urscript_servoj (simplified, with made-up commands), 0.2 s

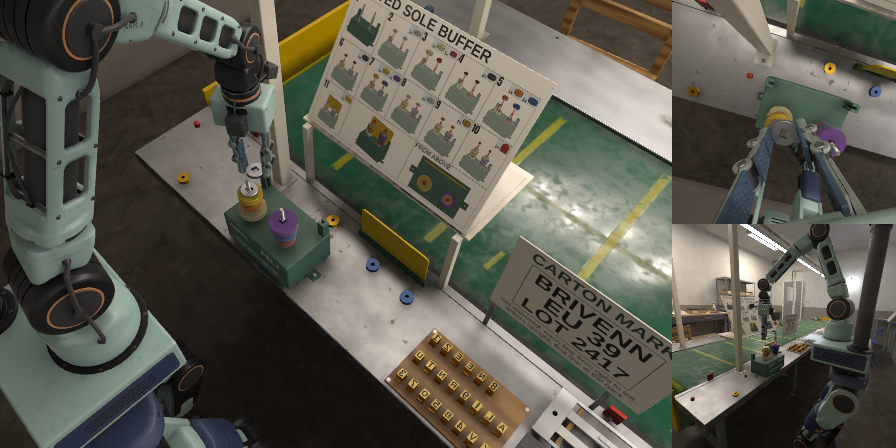R joints 6 18 23 120 -9 44 -9, 418 105 237, 1 1 -100, 54 -84 -1, 35. Torso joints 398. Base. Camera 36 -508 1060, 40 41 -82, 72 -70 0
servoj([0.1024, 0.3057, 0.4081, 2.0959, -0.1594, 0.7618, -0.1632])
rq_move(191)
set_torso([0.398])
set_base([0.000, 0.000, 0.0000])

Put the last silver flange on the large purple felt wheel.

servoj([0.2183, 0.2683, 0.4020, 2.1454, -0.1435, 0.7544, -0.3774])
rq_move(211)
